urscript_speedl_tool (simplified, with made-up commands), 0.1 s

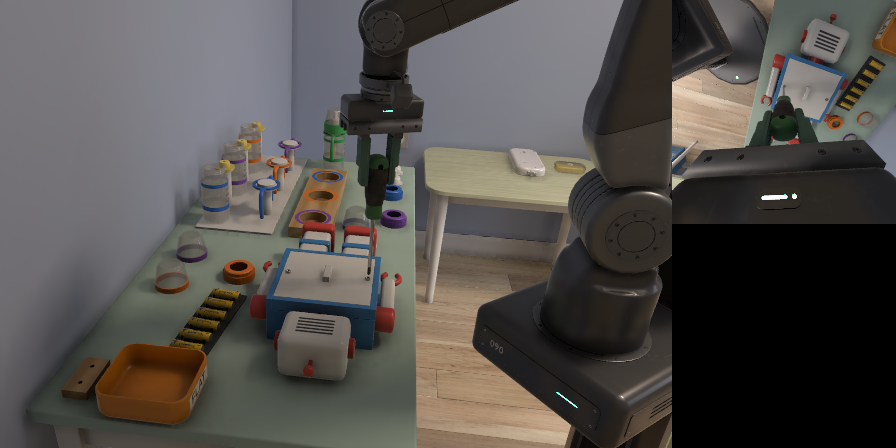R 75 325 818, 0 100 0, -96 0 -27, 31. Base. Camera 585, 2 45 89, 100 -4 0

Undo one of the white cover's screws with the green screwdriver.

speedl(in_tool([-0.006, 0.002, 0.000, 0.00, 0.00, 2.17]), a=5)
rq_move(206)
set_base([0.000, 0.000, 0.00])
